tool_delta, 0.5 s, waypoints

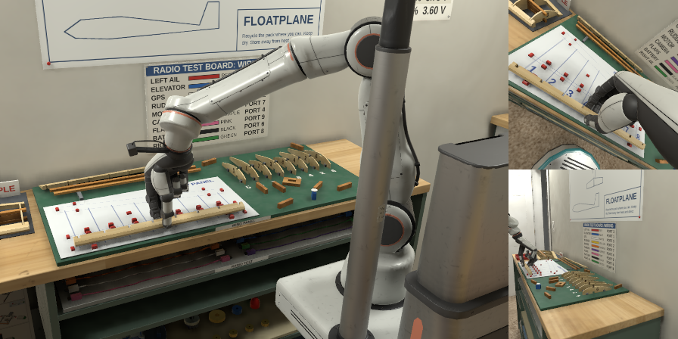R -194 621 1119, 9 98 -17, -46 19 86, 10, tips 22 50 177, 34 82 178, 9 82 178, -14 61 79, -31 59 72. Camera 669, 2 40 92, 100 -4 0

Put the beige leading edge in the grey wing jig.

R499502506500500500490t501509498i499495498m500497499r500500500l501500500
